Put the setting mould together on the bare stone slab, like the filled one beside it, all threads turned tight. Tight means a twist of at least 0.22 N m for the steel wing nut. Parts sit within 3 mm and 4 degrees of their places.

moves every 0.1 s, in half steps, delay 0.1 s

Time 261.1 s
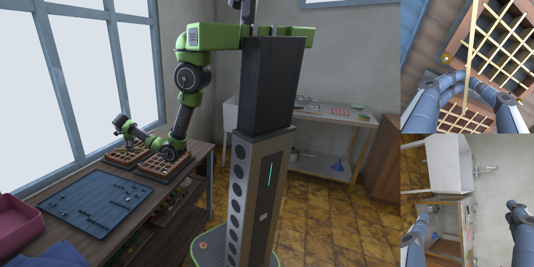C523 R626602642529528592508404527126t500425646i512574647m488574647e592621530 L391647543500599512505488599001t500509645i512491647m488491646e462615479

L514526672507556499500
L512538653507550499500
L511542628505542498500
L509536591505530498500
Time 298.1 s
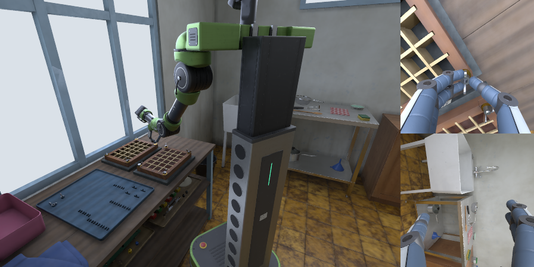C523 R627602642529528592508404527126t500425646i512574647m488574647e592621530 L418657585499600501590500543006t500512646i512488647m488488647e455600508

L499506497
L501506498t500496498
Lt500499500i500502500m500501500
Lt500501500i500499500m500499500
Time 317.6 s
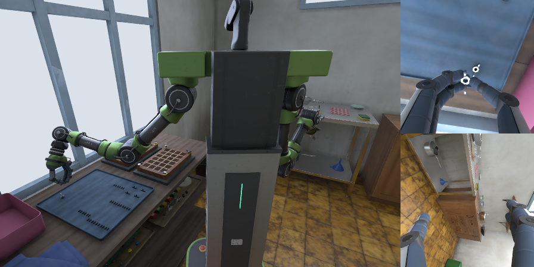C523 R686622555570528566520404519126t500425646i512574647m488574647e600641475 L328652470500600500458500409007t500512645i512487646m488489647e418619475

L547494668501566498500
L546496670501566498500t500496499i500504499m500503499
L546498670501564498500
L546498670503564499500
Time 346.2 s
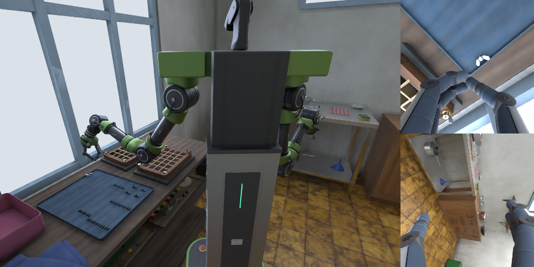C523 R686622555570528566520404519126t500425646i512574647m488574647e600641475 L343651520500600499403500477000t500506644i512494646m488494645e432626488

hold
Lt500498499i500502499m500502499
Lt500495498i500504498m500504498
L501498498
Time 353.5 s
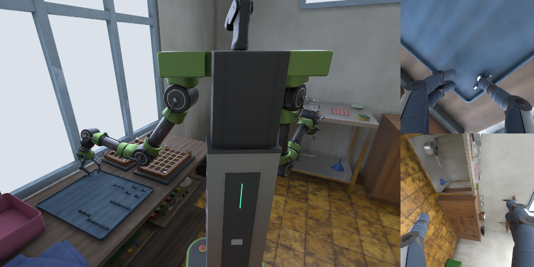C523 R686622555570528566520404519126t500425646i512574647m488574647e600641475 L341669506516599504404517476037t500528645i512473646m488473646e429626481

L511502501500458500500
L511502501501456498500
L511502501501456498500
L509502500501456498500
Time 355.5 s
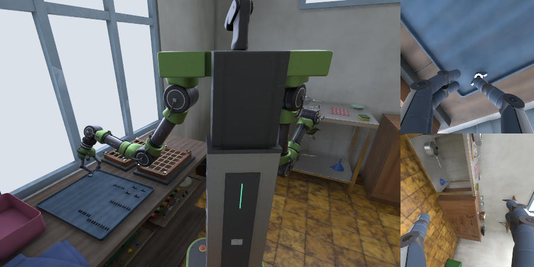C523 R686622555570528566520404519126t500425646i512574647m488574647e600641475 L341665504507600504408508462021t500519645i512481646m488480646e433628480

L488496488495544511500t500496499i500503499m500503499
L490498488495542511500t500497499
L493498492496530509500t500503501i500500501m500500501
Li500499501
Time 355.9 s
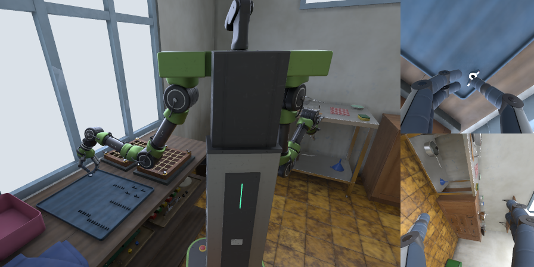C523 R686622555570528566520404519126t500425646i512574647m488574647e600641475 L339665502501600500401501486015t500515644i512483646m488483645e435630478

L499498497501506503500
hold
hold
hold
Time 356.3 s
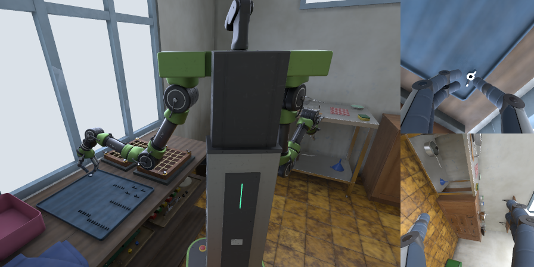C523 R686622555570528566520404519126t500425646i512574647m488574647e600641475 L338665502499600500400499490020t500519645i512482647m488481647e436630478

L504496500500500496500
L508494502501500489500t500504500i500495500m500496500
L513494506503500481500t500507500i500493500m500494500
L516496508502500474500
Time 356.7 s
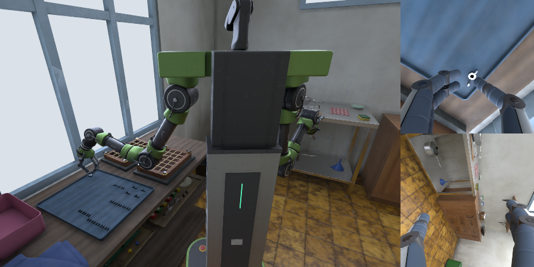C523 R686622555570528566520404519126t500425646i512574647m488574647e600641475 L339664503504600500401504490026t500522645i512479647m488479647e434629479

L514496507503500475500
L513498504501500480500
L508498502
hold
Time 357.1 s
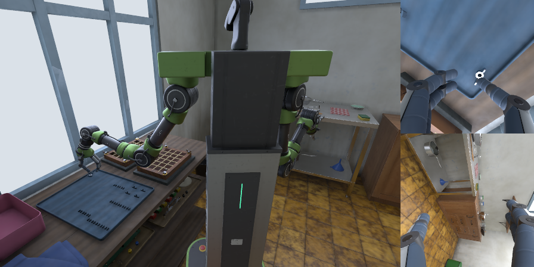C523 R686622555570528566520404519126t500425646i512574647m488574647e600641475 L341664504516599501402516490033t500526645i512475647m488476647e430626480

L503496499501500498500
hold
hold
L501498498
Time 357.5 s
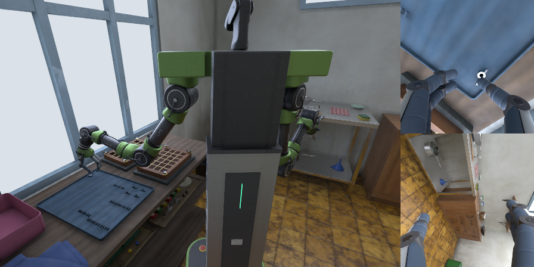C523 R686622555570528566520404519126t500425646i512574647m488574647e600641475 L342664504517598502402517490034t500526645i512475647m488475647e429626480

L501504498
L501512498
L501520498
L501522498
L501522498
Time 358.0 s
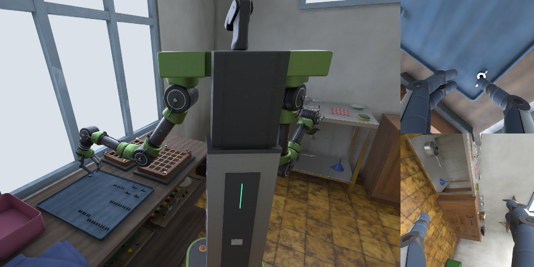C523 R686622555570528566520404519126t500425646i512574647m488574647e600641475 L342667504517598502402517490034t500526645i512475647m488475647e430627479

L501518498
hold
L503506499
L503504499500496500500
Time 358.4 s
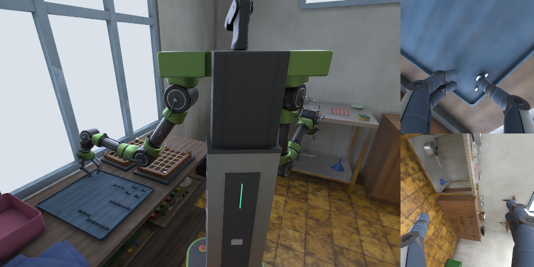C523 R686622555570528566520404519126t500425646i512574647m488574647e600641475 L341669504517599502402517490033t500525645i512475647m488475647e430627479

L504504500500488500500t500501501
L507504499501480498500
L509504500501474498500
L512504499501470498500t500501501
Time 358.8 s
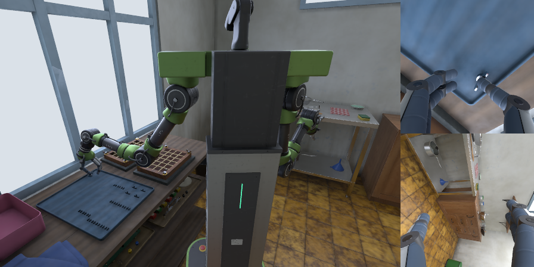C523 R686622555570528566520404519126t500425646i512574647m488574647e600641475 L342669504516599503403517484033t500525645i512475647m488475647e430627480

L511504501501468498500t500502501
L511504501499468497500
L509504500499468497500
L510506498499468497500
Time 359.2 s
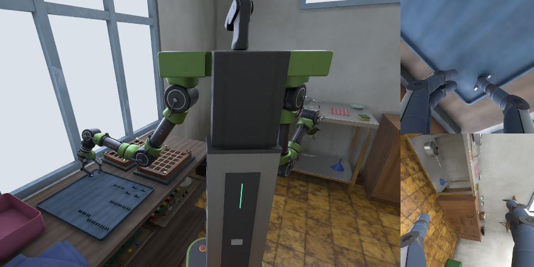C523 R686622555570528566520404519126t500425646i512574647m488574647e600641475 L343669505516599506407517467034t500526646i512475647m488475647e431627480

L509506500501470498500
L509506500501476498500
hold
L505502498
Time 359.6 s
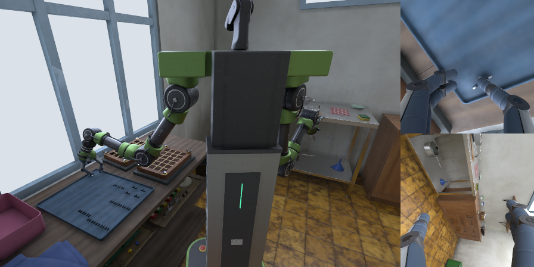C523 R686622555570528566520404519126t500425646i512574647m488574647e600641475 L343669505514599508413517453034t500526646i512475647m488475647e431627481

L505494498
L505486498
L504478497
L497476496499504502500t500494500i500505500m500506500
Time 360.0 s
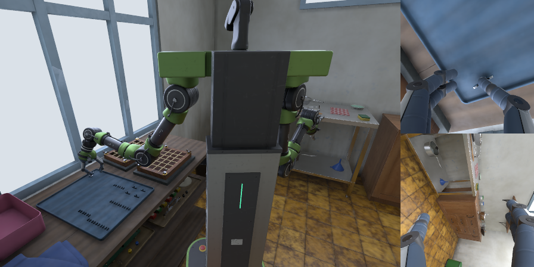C523 R686622555570528566520404519126t500425646i512574647m488574647e600642475 L344668505515599509414517451035t500527646i512475647m488475647e431627481

L494482495496516507500
L488490492496526512500t500493499i500505500
L487494491496532513500t500497499i500501500m500502500
L485496490496534513500t500494498i500504499m500504499
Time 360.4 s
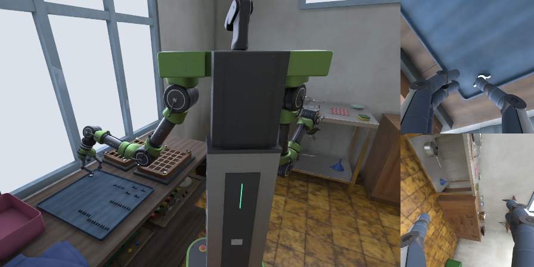C523 R686622555570528566520404519126t500425646i512574647m488574647e600641475 L342665504512599506410513459024t500521646i512480647m488481647e432627480

L485496490496536513500t500498500i500501500m500502500
L485496490497536516500t500496499i500504499m500504499
L485496490497536516500t500501501i500501500m500499500
L488498492496530513500
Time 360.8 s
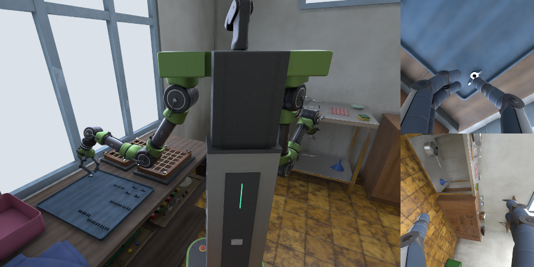C523 R686622555570528566520404519126t500425646i512574647m488574647e600641475 L340665503504600501402505479017t500517645i512482646m488484646e434629479

L494498495498518508500
L497498496
hold
hold
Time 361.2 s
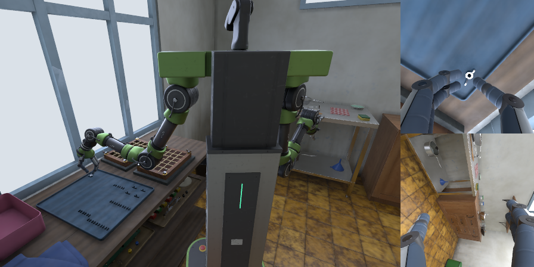C523 R686622555570528566520404519126t500425646i512574647m488574647e600641475 L338665502500600500401500489019t500519646i512482646m488482647e435630478

hold
L498502499500512500500
L493504501500524500500
L489508504500532500500
L489510504500534500500
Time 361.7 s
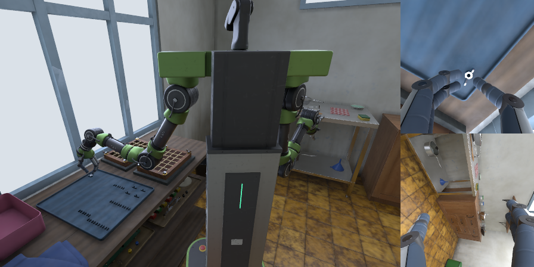C523 R686622555570528566520404519126t500425646i512574647m488574647e600641475 L337665502500600500400500497019t500519646i512482646m488482647e435630478

L492516503502524501500
L497522501
L500526500
L501528498500502500500
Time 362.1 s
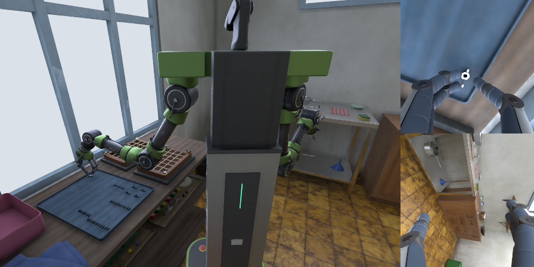C523 R686622555570528566520404519126t500425646i512574647m488574647e600641475 L336669503500600500400500510019t500519646i512482646m488482647e435630477

L501522498
L501516498
hold
hold
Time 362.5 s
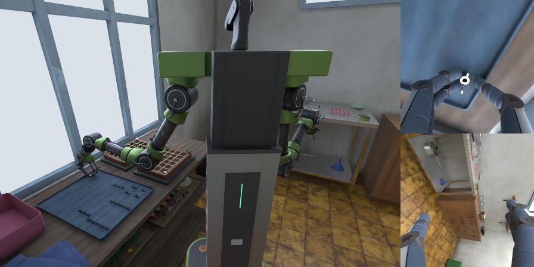C523 R686622555570528566520404519126t500425646i512574647m488574647e600641475 L336672503500600500401500510019t500518645i512482646m488482647e435630477

hold
Lt500496500i500503500m500504500
Lt500495500i500504500m500505500
hold
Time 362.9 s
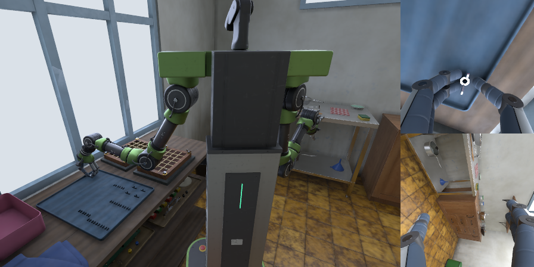C523 R686622555570528566520404519126t500425646i512574647m488574647e600641475 L336672503500600500401500510014t500516645i512484646m488484647e435630477

Lt500495500i500504500m500505500
Lt500495500i500504500m500505500
Lt500499500i500504500m500505500
Lt500499499i500499500m500501499
